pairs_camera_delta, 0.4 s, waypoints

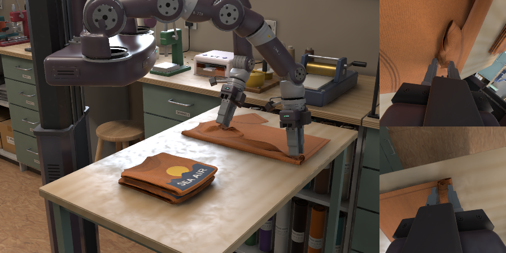R 314 70 1364, 8 99 11, -62 14 -78, 26. L 115 -16 1603, -34 93 -14, -49 -30 -82, 29. Base. Camera 578, -1 -94 -35

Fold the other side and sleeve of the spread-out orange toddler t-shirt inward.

R: position x=+5 y=-2 z=+5 rotation rx=+2.7 ry=-0.1 rz=-2.7 grip=-1 | L: position x=+8 y=-6 z=+8 rotation rx=+1.5 ry=+0.6 rz=-1.5 grip=-1 | base forward=+0 left=+0 turn_left=+0.0
